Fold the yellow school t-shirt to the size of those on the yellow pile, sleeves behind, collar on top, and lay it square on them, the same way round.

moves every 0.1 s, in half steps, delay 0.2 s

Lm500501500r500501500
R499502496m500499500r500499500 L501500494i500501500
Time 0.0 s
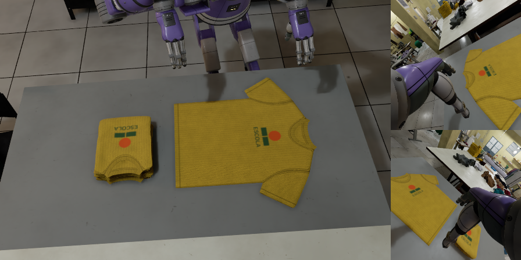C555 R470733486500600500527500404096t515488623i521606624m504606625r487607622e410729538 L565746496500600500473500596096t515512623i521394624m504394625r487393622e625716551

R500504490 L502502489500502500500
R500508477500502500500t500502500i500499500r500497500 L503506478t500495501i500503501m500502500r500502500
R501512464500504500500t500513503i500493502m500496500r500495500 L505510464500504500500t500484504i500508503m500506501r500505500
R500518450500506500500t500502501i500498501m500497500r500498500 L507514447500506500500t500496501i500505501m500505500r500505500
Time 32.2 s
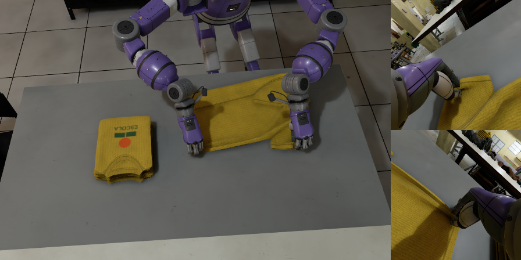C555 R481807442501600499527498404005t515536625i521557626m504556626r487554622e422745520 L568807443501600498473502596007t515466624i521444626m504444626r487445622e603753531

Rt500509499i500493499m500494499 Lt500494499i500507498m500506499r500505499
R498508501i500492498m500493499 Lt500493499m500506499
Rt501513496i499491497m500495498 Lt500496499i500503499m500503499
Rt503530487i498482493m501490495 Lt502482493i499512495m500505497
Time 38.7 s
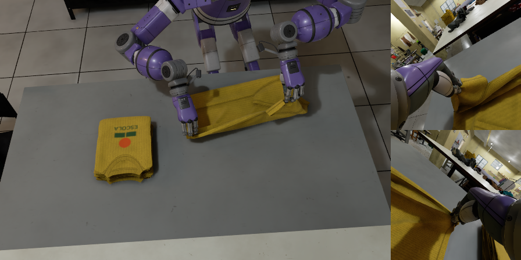C555 R478795452507597477527476407000t514542625i522552626m503550626r487547622e418774538 L560777472504599486473514595000t515461625i522449626m505450626r487453621e618738539

R495502514492500499500 L488508544503500500500
R495504514493500498500 L489514541504500502500
R497506512493500498500 L489518541506500501500
R497508512493500498500 L487522543506500501500
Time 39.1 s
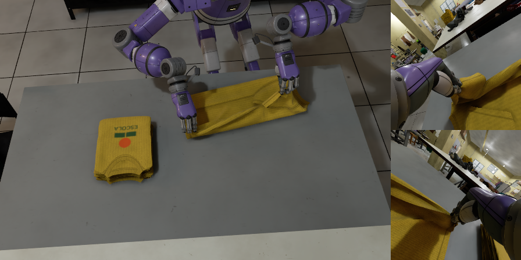C555 R477796455508595471526470408000t514542625i522552626m503550626r487547622e415774542 L557779482503599487473513595000t515461625i522449626m505450626r487453621e620740540

R497510512493500498500 L486526541506500501500e503508500
R496508511493500498500 L489528538e500508500
R496508511493500498500 L489528536503500500500e500512500
R497508510494500499500 L491528532
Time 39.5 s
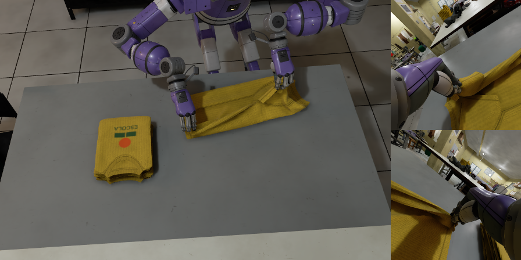C555 R477797457510594466526465410000t514542625i522552626m503550626r487547622e412774547 L555784491503600491473510596000t515461625i522449626m505450626r487453621e620742540

R499510508494500499500 L490530530
R496512508494500499500 L491534527
R497512510496500498500 L493536523
R499512508 L494536522
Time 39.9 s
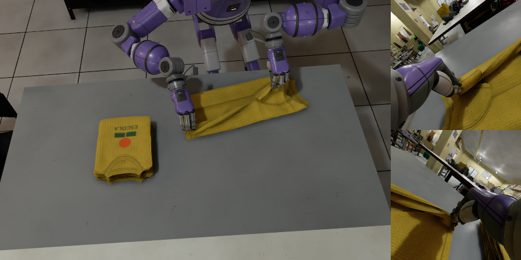C555 R476799459510592462525461412000t514542625i522552626m503550626r487547622e412775551 L553791498502600491473509596000t515461625i522449626m505450626r487453621e620746540

R499512506497500500500 L495534519
R498510504 L497530515
R498508504497500500500 L497524512e497510500
R500506503 L498518507e496502498
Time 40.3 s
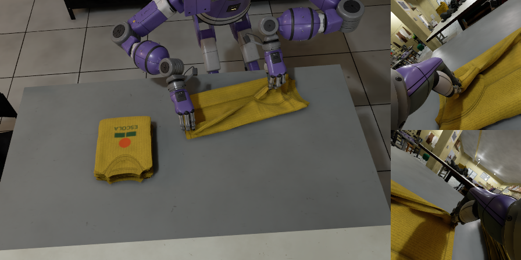C555 R476802460511591460525459413000t514542625i522552626m503550626r487547622e412777554 L552799503502600491473509596000t515461625i522449626m505450626r487453621e619751541

L498512504e500504500
L500508503
R500502500
hold
